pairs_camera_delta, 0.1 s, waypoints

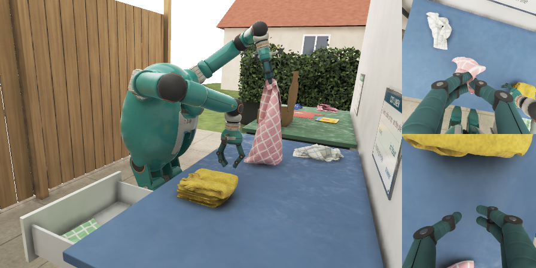R 120 121 1128, -4 97 26, -89 -15 43, 26, tips 0 -22 145, 12 21 147, -12 21 147. L 319 -247 1260, 23 97 11, -27 17 -95, 0, tips 0 8 146, 12 -2 147, -12 -5 144. Base. Camera 1290, 4 -97 -26

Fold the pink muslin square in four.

R: position x=+0 y=+0 z=+0 grip=+1 thumb thumb_x=+0 thumb_y=+0 thumb_z=+0 index index_x=+0 index_y=+0 index_z=+0 middle middle_x=+0 middle_y=+0 middle_z=+0 | L: position x=+14 y=-56 z=-47 rotation rx=-3.6 ry=-3.6 rz=-5.4 thumb thumb_x=+0 thumb_y=-25 thumb_z=-15 index index_x=+0 index_y=+20 index_z=-11 middle middle_x=+0 middle_y=+12 middle_z=-6 | base forward=+1 left=+1 turn_left=+0.0
